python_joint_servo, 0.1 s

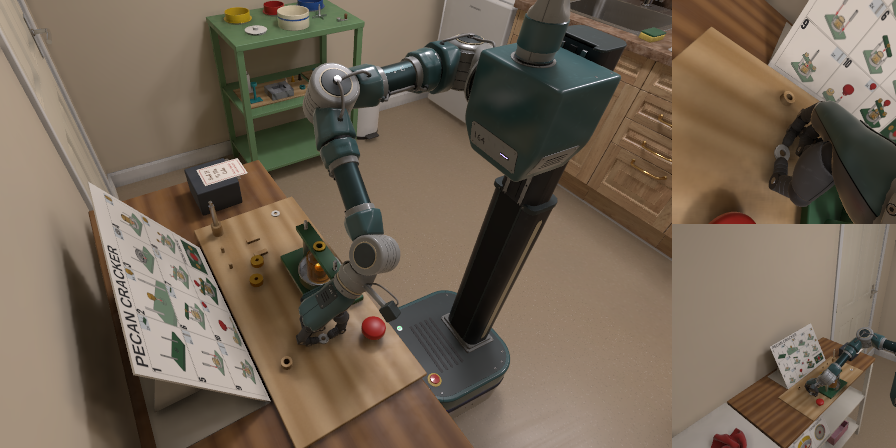R joints 92 0 -120 86 -128 66 -72, 554 137 7, 0 0 -100, 100 -7 0, 8, tips 18 30 107, 18 62 108, 7 44 67, -10 40 60, -21 40 55. Torso joints 720. Base. Camera 728 528 746, -32 -64 -70, -90 44 2
arm.servo_j([1.598, -0.003, -2.090, 1.504, -2.226, 1.157, -1.257])
arm.gripper.move(0.008)
arm.move_thumb(0.018, 0.030, 0.107)
arm.move_index(0.018, 0.062, 0.108)
arm.move_middle(0.007, 0.044, 0.067)
arm.move_ring(-0.010, 0.040, 0.060)
arm.move_little(-0.021, 0.040, 0.055)
torso.move(0.720)
base.move(0.000, 0.000, 0.000)

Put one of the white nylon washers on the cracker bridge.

arm.servo_j([1.615, 0.001, -2.080, 1.516, -2.212, 1.165, -1.264])
arm.gripper.move(0.000)
arm.move_thumb(0.018, 0.032, 0.105)
arm.move_index(0.019, 0.057, 0.106)
arm.move_middle(0.007, 0.044, 0.065)
arm.move_ring(-0.010, 0.040, 0.059)
arm.move_little(-0.021, 0.041, 0.053)
